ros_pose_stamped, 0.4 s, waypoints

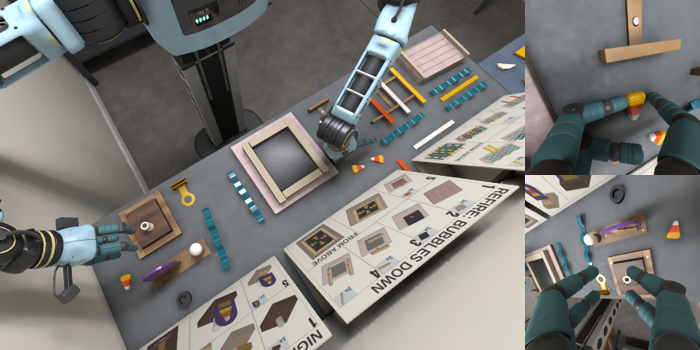R 420 -449 172, 11 37 -92, -26 -89 -38, 35, tips 19 -25 131, 19 26 132, -19 25 131, -19 -25 131. L 481 168 -4, 5 38 -93, 14 91 38, 26, tips 18 52 131, 19 10 117, -19 21 85, -19 92 115. Base. Camera 616 -210 739, -27 16 -95, 55 84 -1
right_pose: {position: {x: 0.4196, y: -0.4493, z: 0.1721}, orientation: {x: -0.971, y: 0.137, z: -0.027, w: 0.194}}
right_gripper: {position: 0.0351}
right_thumb: {thumb_x: 0.0186, thumb_y: -0.0253, thumb_z: 0.1307}
right_index: {index_x: 0.0186, index_y: 0.0260, index_z: 0.1315}
right_middle: {middle_x: -0.0186, middle_y: 0.0254, middle_z: 0.1310}
right_ring: {ring_x: -0.0186, ring_y: -0.0252, ring_z: 0.1307}
left_pose: {position: {x: 0.4814, y: 0.1681, z: -0.0042}, orientation: {x: 0.074, y: 0.978, z: 0.193, w: 0.013}}
left_gripper: {position: 0.0265}
left_thumb: {thumb_x: 0.0181, thumb_y: 0.0523, thumb_z: 0.1310}
left_index: {index_x: 0.0186, index_y: 0.0097, index_z: 0.1165}
left_middle: {middle_x: -0.0186, middle_y: 0.0212, middle_z: 0.0852}
left_ring: {ring_x: -0.0186, ring_y: 0.0925, ring_z: 0.1148}
base: {forward: 0.0000, left: 0.0000, turn_left: 0.000}

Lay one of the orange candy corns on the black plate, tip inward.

right_pose: {position: {x: 0.4196, y: -0.4495, z: 0.1721}, orientation: {x: -0.971, y: 0.137, z: -0.027, w: 0.194}}
right_gripper: {position: 0.0356}
right_thumb: {thumb_x: 0.0187, thumb_y: -0.0254, thumb_z: 0.1308}
right_index: {index_x: 0.0186, index_y: 0.0261, index_z: 0.1315}
right_middle: {middle_x: -0.0186, middle_y: 0.0255, middle_z: 0.1309}
right_ring: {ring_x: -0.0186, ring_y: -0.0249, ring_z: 0.1307}
left_pose: {position: {x: 0.4813, y: 0.1688, z: -0.0056}, orientation: {x: 0.074, y: 0.978, z: 0.193, w: 0.015}}
left_gripper: {position: 0.0241}
left_thumb: {thumb_x: 0.0181, thumb_y: 0.0453, thumb_z: 0.1310}
left_index: {index_x: 0.0186, index_y: 0.0074, index_z: 0.1179}
left_middle: {middle_x: -0.0186, middle_y: 0.0213, middle_z: 0.0854}
left_ring: {ring_x: -0.0186, ring_y: 0.0918, ring_z: 0.1150}
base: {forward: 0.0000, left: 0.0001, turn_left: 0.000}
